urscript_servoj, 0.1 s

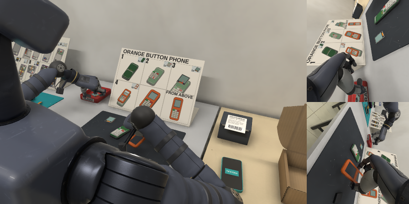R joints 44 30 -53 129 29 -80 -14, 492 -46 57, 58 -19 -79, 31 95 0, 27, tips 15 17 124, 16 74 125, 6 45 63, -10 43 56, -22 41 51. L joints 47 42 -27 81 77 -64 -64, 672 285 55, 47 3 -88, -35 92 -16, 25, tips 16 -19 107, 16 -75 108, 6 -43 74, -10 -40 66, -21 -39 59. Torso joints 600. Base. Camera -165 -354 575, 82 33 -47, 39 -92 4
servoj([0.7720, 0.5282, -0.9186, 2.2445, 0.5060, -1.4008, -0.2362]) # right
rq_move(182) # right
set_thumb([0.015, 0.017, 0.124]) # right
set_index([0.016, 0.074, 0.125]) # right
set_middle([0.006, 0.045, 0.063]) # right
set_ring([-0.010, 0.043, 0.056]) # right
set_little([-0.022, 0.041, 0.051]) # right
servoj([0.8215, 0.7287, -0.4718, 1.4082, 1.3394, -1.1211, -1.1131]) # left
rq_move(189) # left
set_thumb([0.016, -0.019, 0.107]) # left
set_index([0.016, -0.075, 0.108]) # left
set_middle([0.006, -0.043, 0.074]) # left
set_ring([-0.010, -0.040, 0.066]) # left
set_little([-0.021, -0.039, 0.059]) # left
set_torso([0.600])
set_base([0.000, 0.000, 0.0000])

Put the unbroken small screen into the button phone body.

servoj([0.7717, 0.5290, -0.9182, 2.2443, 0.5063, -1.3998, -0.2366]) # right
rq_move(222) # right
set_thumb([0.016, 0.030, 0.122]) # right
set_index([0.017, 0.062, 0.123]) # right
set_little([-0.021, 0.042, 0.051]) # right
servoj([0.8719, 0.6843, -0.5190, 1.3865, 1.4296, -1.2775, -1.1526]) # left
set_ring([-0.010, -0.040, 0.065]) # left
set_base([0.000, 0.000, 0.0005])
